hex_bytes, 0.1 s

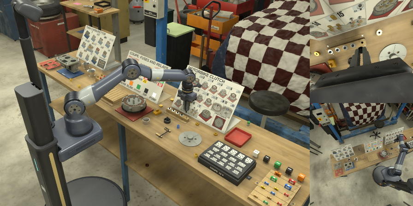R 195 999 1476, 1 100 0, 72 -1 -70, 10. Base. Camera 1099, 0 55 84, 100 0 0

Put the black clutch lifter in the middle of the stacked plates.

7987187398107F57FFFFF800800800
